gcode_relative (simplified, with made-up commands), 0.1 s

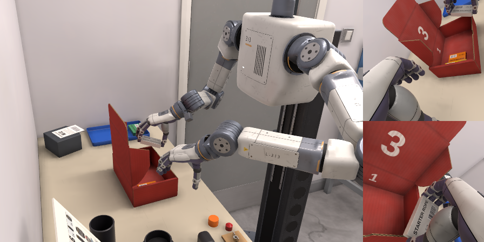R 442 -159 125, 26 -8 -96, 92 -26 28, 75, tips 15 2 125, 21 92 125, 4 92 125, -13 91 121, -27 89 109. L 453 179 183, 10 -14 -98, -57 80 -17, 86, tips 15 4 125, 21 -97 125, 4 -97 125, -12 -98 122, -28 -98 106. Base. Camera 754 904 710, -34 -84 -41, -93 36 4

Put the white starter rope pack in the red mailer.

T1 G91 G1 X12.1 Y18.3 Z-2.7 A0.2 B2.1 C4.7 S60.5
